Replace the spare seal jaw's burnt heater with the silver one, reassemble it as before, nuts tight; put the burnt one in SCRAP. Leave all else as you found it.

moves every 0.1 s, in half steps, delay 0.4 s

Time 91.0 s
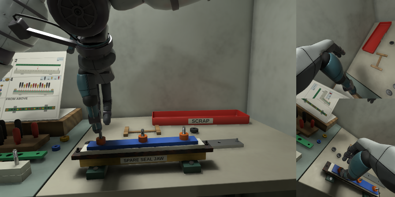C510 R473527352500600501496499600033t521532653i534585655m509585655e579435292 L450479417500600500446500416119t521514652i530370654m506370654e368514375

hold
hold
hold
Rt500504500i500497500m500495500
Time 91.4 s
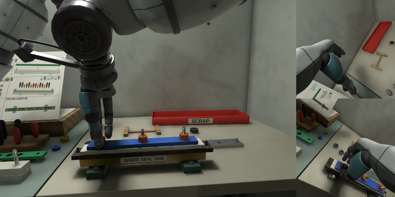C510 R474535351500600500496500600033t521532653i534585655m509585655e579440294 L450479417500600500446500416119t521513652i530370654m506370654e368514375

Rt500506500i500495500m500494500
Ri500495500m500494500
Rt500505500i500495500m500494500
Rt500505500i500495500m500494500
Rt500501499i500495500m500499499
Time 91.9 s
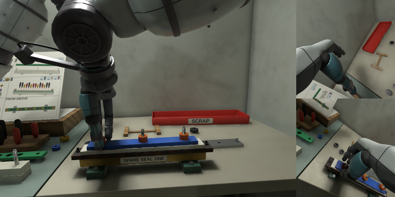C510 R474536351500600500496500600029t522534653i534583655m509582655e579441294 L450479417500600500446500416119t521513652i530370654m506370654e368514375

Rt500500499i500495500
Ri500495500
Ri500494500
Ri500493499
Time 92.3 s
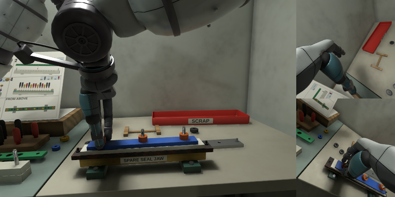C510 R474535351500600500496500600019t521537654i534577655m509577656e579441294 L450479417500600500446500416119t521513652i530370654m506370654e368514375

Ri499492499
Rt500504499i499497499m500499500
Rt501509498i498496498m499497499
Rt501513497i498494497m499495498
